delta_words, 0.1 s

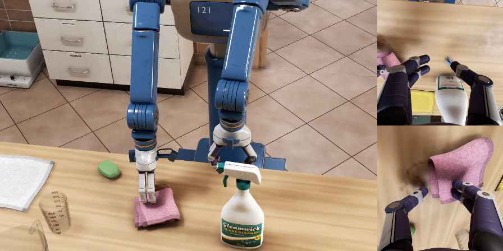R -157 1082 972, 0 97 -22, -2 -22 -97, 47, tips 0 -33 145, 12 31 147, -12 31 146. L 67 987 966, 0 100 0, 98 0 -19, 40, tips 0 30 145, 12 -28 147, -12 -28 147. Camera 1113, -3 66 75, 100 5 0

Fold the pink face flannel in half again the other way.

R down 6 open 1t500500500i500500500m500500500 L right 0 close 1t500500500i500500500m500500501
